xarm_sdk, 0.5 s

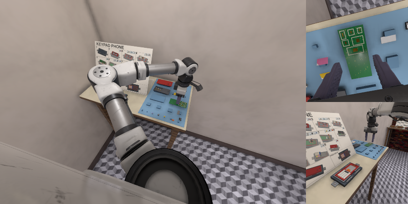R 701 -23 51, 0 0 -100, -100 9 0, 56. Camera 244 20 530, 62 17 -77, 27 -96 0
arm.set_servo_cartesian([701.2, -23.1, 50.9, -179.9, 0.1, -94.9])
arm.set_gripper_position(434)

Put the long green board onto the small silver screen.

arm.set_servo_cartesian([701.5, -25.8, 40.7, -179.9, 0.2, -95.7])
